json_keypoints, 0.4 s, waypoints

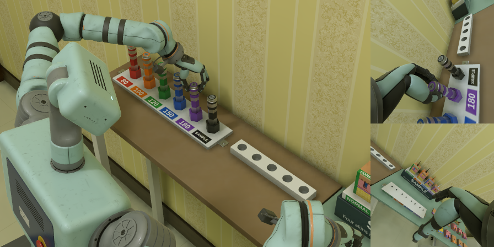R 317 -471 329, 0 0 -100, 100 0 0, 81, tips 13 -10 103, 18 89 104, 3 90 105. L 537 268 125, 0 1 -100, -87 50 1, 20, tips 13 -23 105, 20 -55 106, 5 -55 105. Base. Camera -212 -875 1237, 39 63 -67, 82 -57 -5
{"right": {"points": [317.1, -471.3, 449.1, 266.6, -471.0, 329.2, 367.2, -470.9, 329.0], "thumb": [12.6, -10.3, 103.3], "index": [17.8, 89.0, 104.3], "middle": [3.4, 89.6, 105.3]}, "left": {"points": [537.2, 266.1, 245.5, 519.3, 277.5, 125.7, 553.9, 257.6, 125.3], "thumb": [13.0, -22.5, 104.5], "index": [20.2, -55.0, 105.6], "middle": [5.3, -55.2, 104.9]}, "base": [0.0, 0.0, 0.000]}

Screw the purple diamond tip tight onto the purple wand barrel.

{"right": {"points": [317.2, -471.0, 449.1, 266.7, -470.9, 329.1, 367.3, -470.7, 329.0]}, "left": {"points": [538.7, 268.0, 245.1, 534.7, 279.9, 125.1, 541.3, 255.3, 125.1], "thumb": [14.0, -32.9, 101.4], "index": [19.0, -48.5, 103.9], "middle": [5.2, -51.1, 103.6]}, "base": [0.0, -0.1, 0.000]}
